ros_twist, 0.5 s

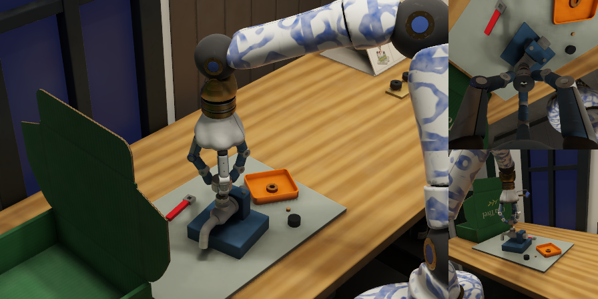R 504 -16 152, -1 -1 -100, -98 -18 1, 30, tips 0 -23 146, 21 12 146, -19 11 146. Base. Camera -108 898 957, 46 -69 -56, -84 -55 -1

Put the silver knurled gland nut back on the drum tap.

twist: {linear: {x: 0.002, y: 0.001, z: -0.022}, angular: {x: 0.00, y: 0.00, z: 0.00}}
gripper: {position: 0.016}
thumb: {thumb_x: 0.000, thumb_y: 0.000, thumb_z: 0.000}
index: {index_x: 0.000, index_y: 0.000, index_z: 0.000}
middle: {middle_x: 0.000, middle_y: 0.000, middle_z: 0.000}
cmd_vel: {linear: {x: 0.000, y: 0.000}, angular: {z: 0.000}}
